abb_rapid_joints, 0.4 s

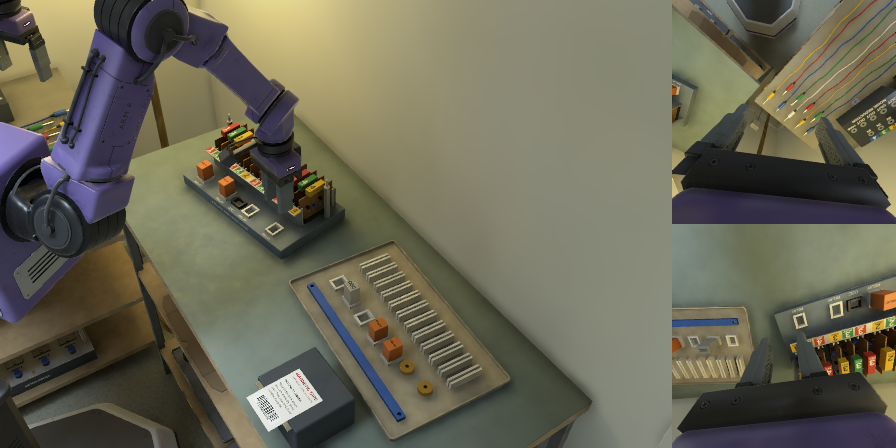R joints 158 12 -16 120 3 -42 27, 417 -366 143, 0 1 -100, 48 88 1, 35. L joints 138 53 56 114 85 103 -161, 443 217 266, 0 0 -100, 0 100 0, 94. Torso joints 738. Base. Camera -435 -858 1018, 66 29 -69, 40 -91 0
T_ROB_R: MoveAbsJ [158.2,12.4,-15.8,119.7,2.6,-42.0,27.0], vmax, fine, tool0;
T_ROB_R: g_MoveTo 34.7;
T_ROB_L: MoveAbsJ [137.6,52.7,56.1,113.6,84.9,103.3,-160.9], vmax, fine, tool0;
T_ROB_L: g_MoveTo 94.0;
Set_torso [738.4];
Set_base [0.0,0.0,0.0];

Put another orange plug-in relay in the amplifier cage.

T_ROB_R: MoveAbsJ [160.4,22.4,-32.3,118.7,-3.3,-38.6,16.6], vmax, fine, tool0;
T_ROB_L: MoveAbsJ [137.6,52.7,56.1,113.5,84.8,103.3,-160.9], vmax, fine, tool0;
Set_base [0.2,0.0,0.0];
